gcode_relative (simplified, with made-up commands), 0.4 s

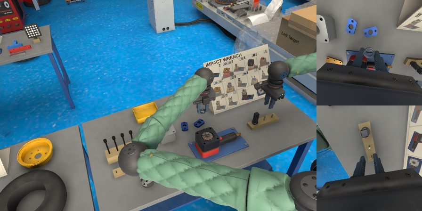R 564 -231 134, 0 0 -100, 98 -19 0, 24. L 726 63 140, 1 -1 -100, -31 -95 0, 30. Camera 3 675 1035, 66 -33 -67, -52 -85 -9

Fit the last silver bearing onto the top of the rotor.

T1 G91 G1 X0.0 Y0.1 Z0.0
T2 G91 G1 X-74.2 Y42.7 Z16.3 A0.1 B-0.2 C-4.6 S20.0
